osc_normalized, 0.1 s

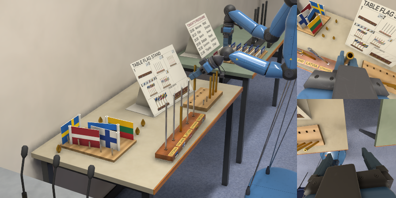R 518 -373 1033, 0 0 -100, 0 -100 0, 94. L 554 251 1030, 78 13 -62, 16 -99 0, 17. Base. Camera -108 2367 1865, 36 -84 -40, -92 -39 -1

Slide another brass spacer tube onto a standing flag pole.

[0.000, 0.000, 0.000, 0.000, 0.000, 0.000, -1.00, 0.002, 0.001, -0.133, 0.000, 0.000, 0.000, 1.00, 0.000, 0.000, 0.000]
